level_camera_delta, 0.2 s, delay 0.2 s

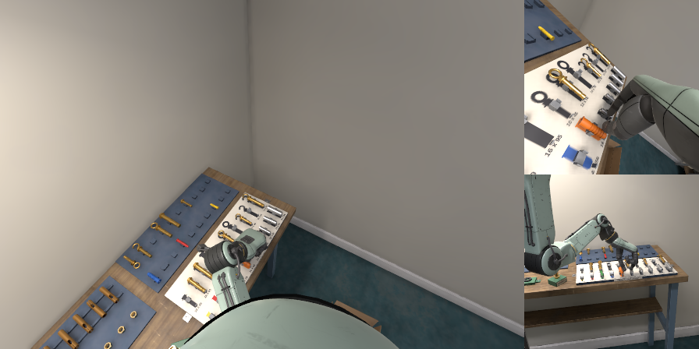R -40 857 367, 9 100 -3, 50 -2 87, 5, tips 19 38 149, 21 73 150, 8 52 89, -13 48 80. Base. Camera 911, 0 76 65, 100 0 0

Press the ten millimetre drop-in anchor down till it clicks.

R503516498500500500501t500500500i499501501m500500500r500500499
